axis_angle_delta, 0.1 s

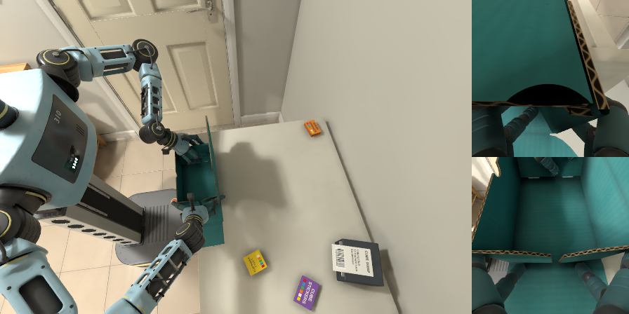R 396 -109 828, 0 68 -74, 100 0 0, 112, tips 19 -88 119, 19 93 114, -19 43 131, -19 -43 130. L 417 108 843, 61 2 -79, -4 100 -1, 49, tips 18 31 131, 19 -35 131, -19 -24 131, -19 20 131. Base. Camera 546 -388 1659, 1 48 -88, 99 -13 -6

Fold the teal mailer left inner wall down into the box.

right position: -0.1 0.1 -1.0; rotation: -0.75 0.53 0.39 0.8; thumb: 0.0 0.3 0.2; index: 0.0 -0.5 0.4; middle: 0.0 0.5 0.1; ring: 0.0 -0.6 0.1
left position: 0.4 0.3 -0.1; rotation: 0.09 -1.00 0.00 5.8; gripper: 4.8; thumb: 0.0 -0.1 0.0; index: 0.0 0.1 0.0; middle: 0.0 0.1 0.0; ring: 0.0 -0.2 -0.1
base: 0.0 0.0 0.0
